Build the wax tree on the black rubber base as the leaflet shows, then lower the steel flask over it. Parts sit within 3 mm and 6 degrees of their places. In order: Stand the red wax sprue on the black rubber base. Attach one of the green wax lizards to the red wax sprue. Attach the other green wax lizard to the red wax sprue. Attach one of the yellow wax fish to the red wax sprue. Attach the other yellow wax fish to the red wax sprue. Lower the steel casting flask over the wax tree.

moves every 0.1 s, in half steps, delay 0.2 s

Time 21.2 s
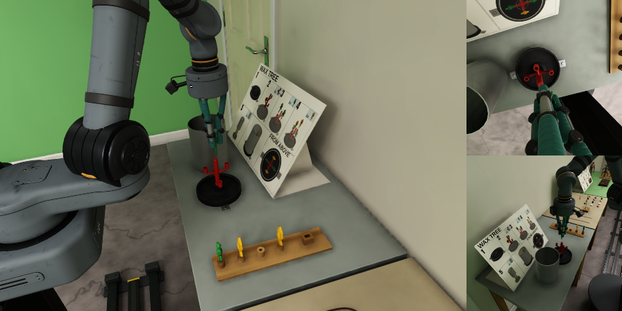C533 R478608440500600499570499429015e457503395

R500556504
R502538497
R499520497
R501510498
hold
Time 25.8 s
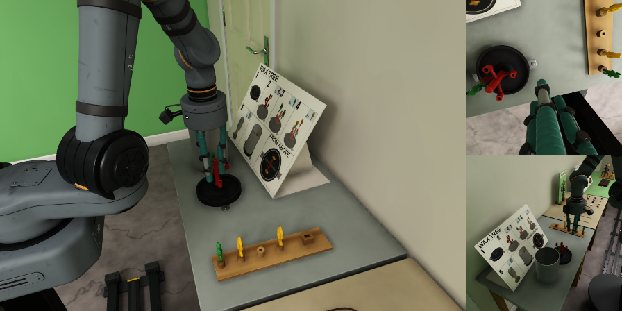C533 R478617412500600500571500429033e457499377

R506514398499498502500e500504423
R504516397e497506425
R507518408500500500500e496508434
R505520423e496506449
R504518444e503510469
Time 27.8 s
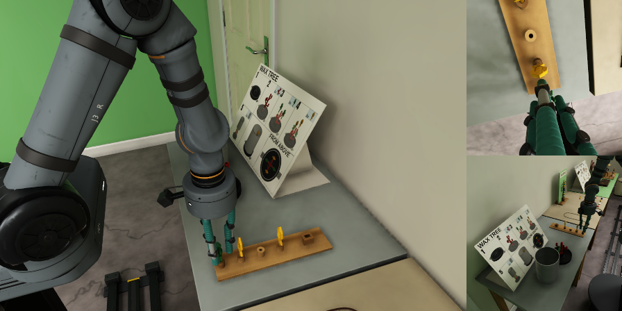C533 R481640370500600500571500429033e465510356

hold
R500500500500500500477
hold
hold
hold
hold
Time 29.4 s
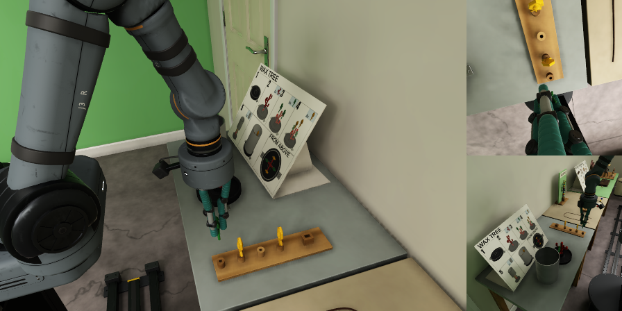C533 R481624378500600501571500429014e457501352

R498484611
R498486611
R498492611501502498500
R498496611
R496506598
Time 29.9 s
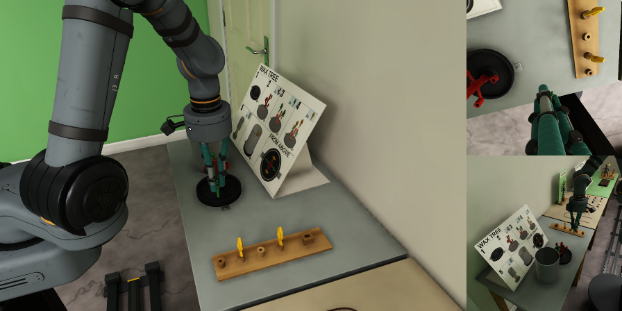C533 R480618408500600500570500429014e458504370

R497516578
R500520547
R500520519
R501514503
R500506500
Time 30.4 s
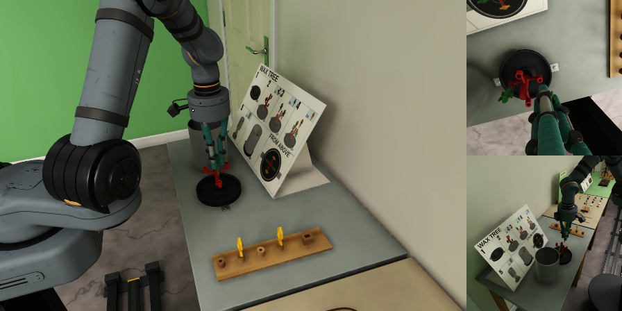C533 R479620431500600499570499428014e460510388

R500502500
hold
hold
hold
R500502500499500502500
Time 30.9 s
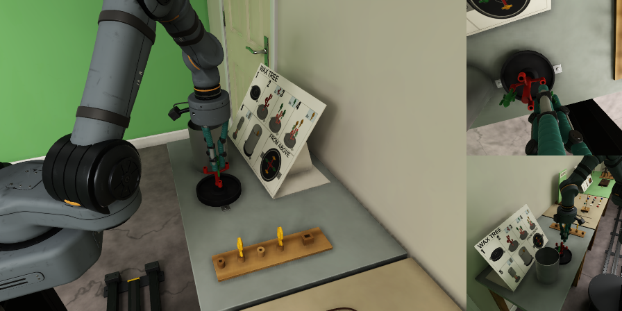C533 R479622431500600500570500428014e461511389

R502504501496500502500
R503508502496500502500
R502510501e503514502
R500510500e501512498
R500510500
R500512500
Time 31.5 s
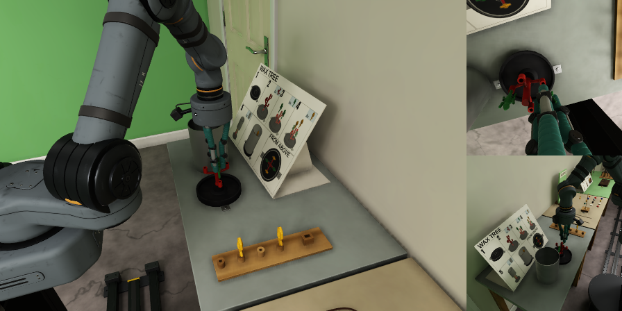C533 R479624432499600498570499428014e462513391

R500512500
R500510500
R500508500
R500510500
R500512500
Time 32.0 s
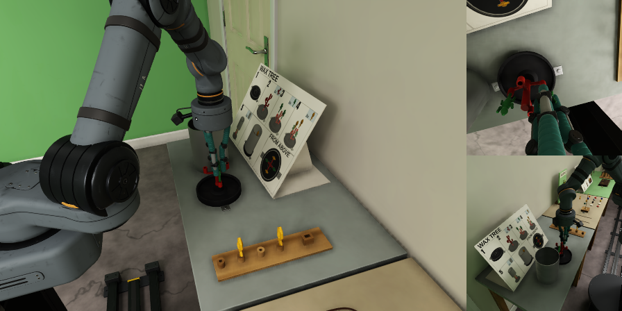C533 R479627431499600498570499429014e462514392

R500510500
R500510500
R500508500
hold
hold
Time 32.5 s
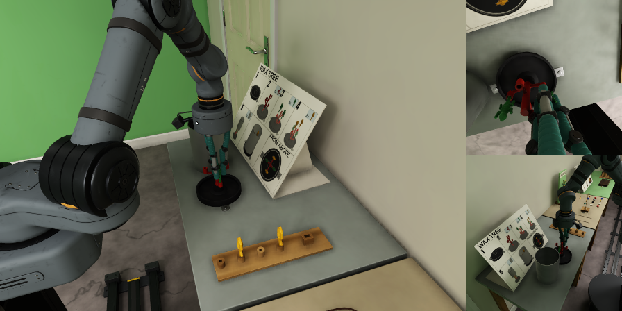C533 R479630431499600498570499428014e463516393

hold
R500500500500500500519
hold
hold
hold
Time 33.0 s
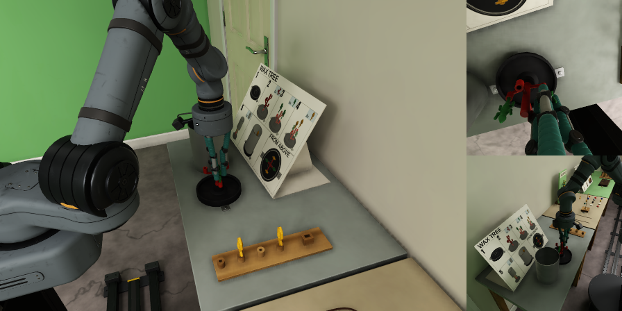C533 R479630431499600498570499429018e463516393

hold
hold
R500490500
R500472500
R502448497
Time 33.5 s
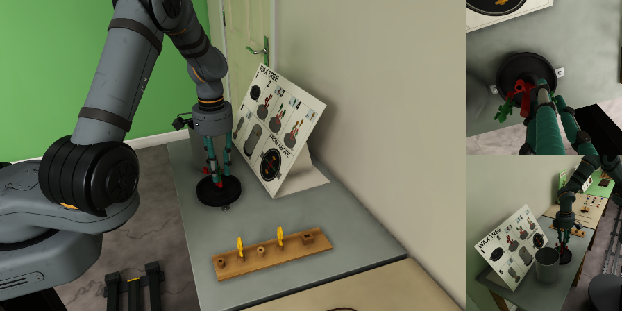C533 R479630431499600498570499428034e463516393

R504426486
R509432459
R515464422
R520494398500498500500
R522508391
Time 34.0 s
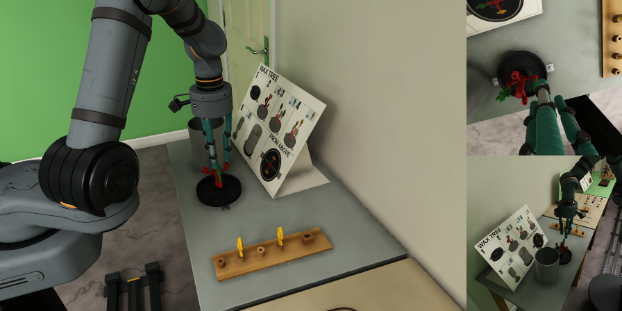C533 R481615426499600499570500429034e461508384

R521514393
R523516394500500500500
R523518394
R522520396500498500500
R519522404
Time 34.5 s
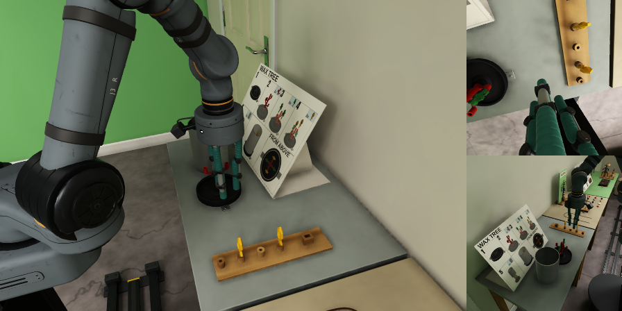C533 R487618396500600500571500429034e461503365

R515524418
R512524439
R509520463
R505514484
R501506494
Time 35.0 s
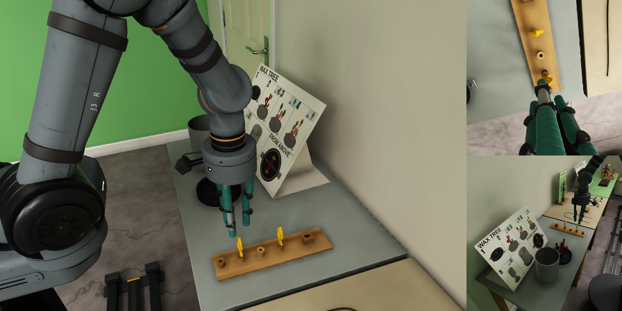C533 R492624375500600500571500430034e463503352

hold
R500500500
hold
R499510502
R500524500
R500538500501502498500e516524512
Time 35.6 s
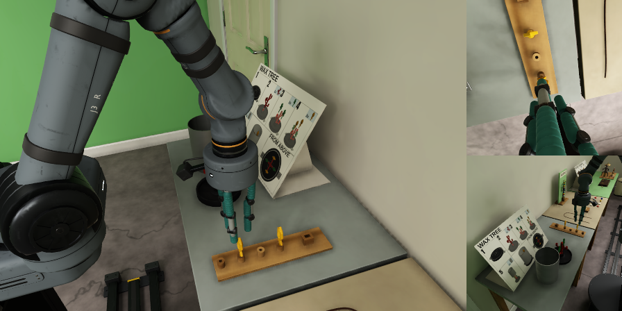C533 R492626373500600500571500430034e464504352

R500546500e519530514
R498542499e519528514
R500532500
R500520500
hold
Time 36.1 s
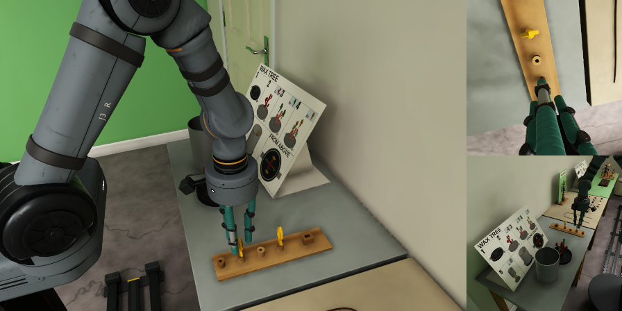C533 R492635373500600500571500429034e469510355

R500500500
hold
hold
R500500500500500500478
hold
hold
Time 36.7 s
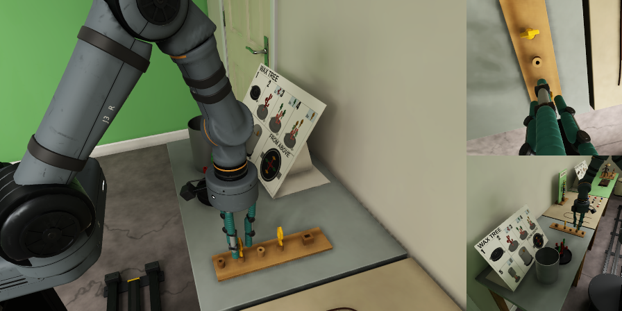C533 R492638373501600500571500429034e470511356

hold
hold
hold
R500490500
R500474500500500500493
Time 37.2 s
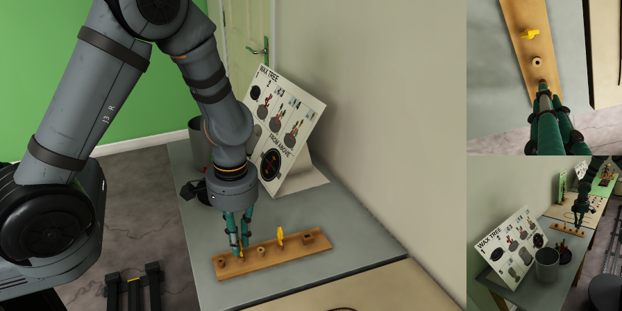C533 R492638373501600500571500429017e470511356

R496454510500500500504
R490434527
R484432549499500502500
R475444571
R469456589
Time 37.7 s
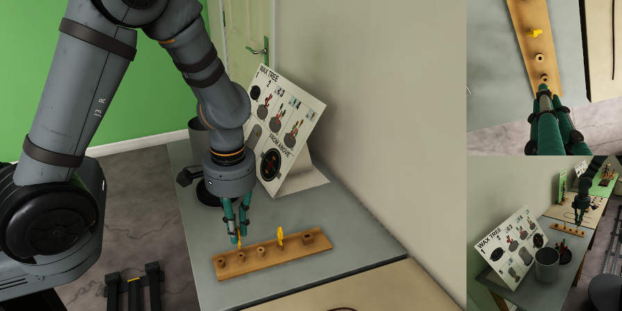C533 R491628376501600500571500429017e464505354

R468464595
R467468597
R467472597
R467472597
R467474597
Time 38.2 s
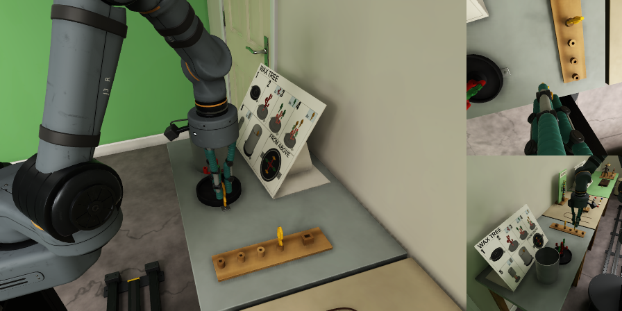C533 R483616399500600500571500429017e458502363

R467476597
R465478598
R468488591
R474502578
R481512554
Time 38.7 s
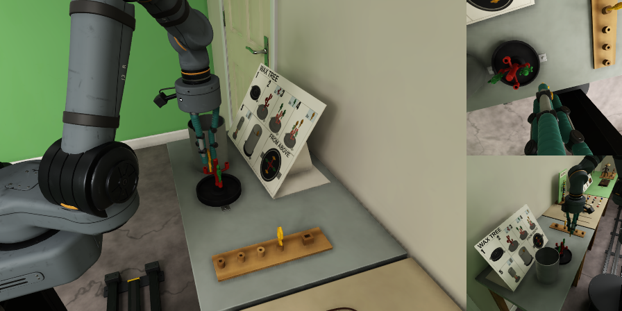C533 R473609425500600500571500429017e455503379

R490516527
R498516508
hold
hold
R500500500
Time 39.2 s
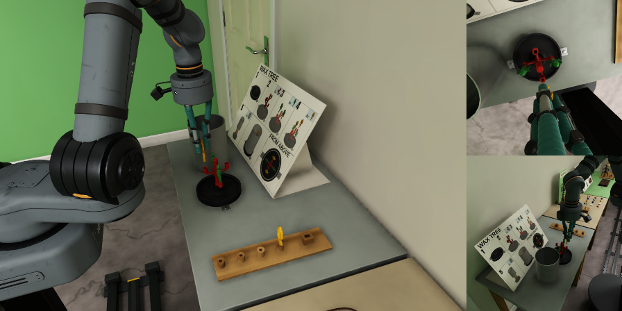C533 R469611438500600500571500429017e455506389

hold
hold
R500502500e500510496
R499506497499500502500e503512499
R499508497e502502504
R500510500e502504504
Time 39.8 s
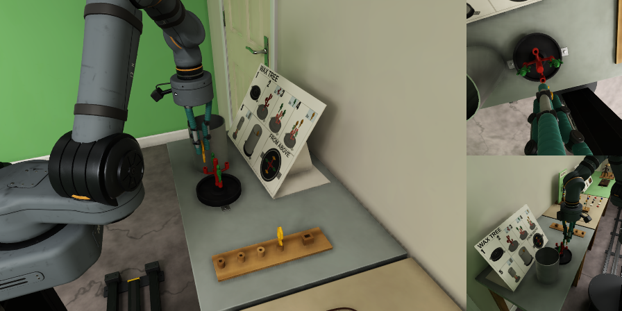C533 R469612438500600500571500429017e455507389

R499510502e501506503
R498510499e501506506
R500510500e501502506
R500510500e501500506
R500510500e501502503
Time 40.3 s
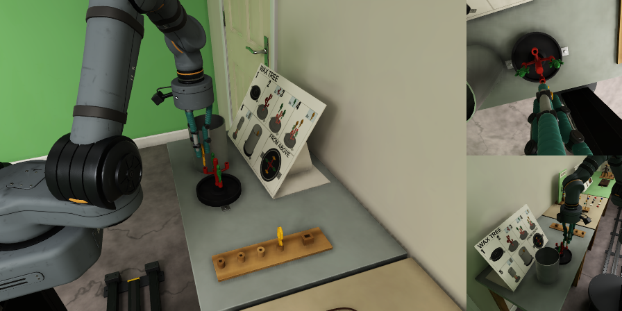C533 R469614437499600500571500429017e455508390

R500510500e501504506
R500512500e502510504
R500512500e501506506
R500510500e501502506
R500510500e501504503
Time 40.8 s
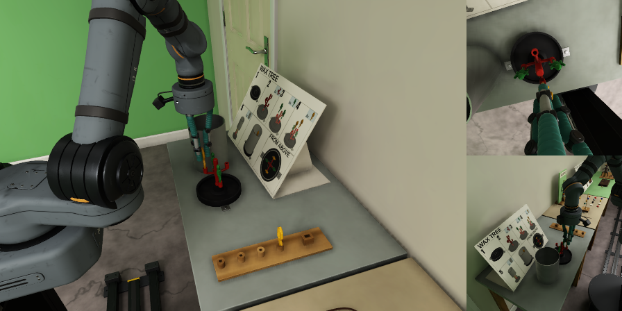C533 R469617437499600499571500429017e456509391

R500508500e501504503
Re501502503
hold
hold
hold
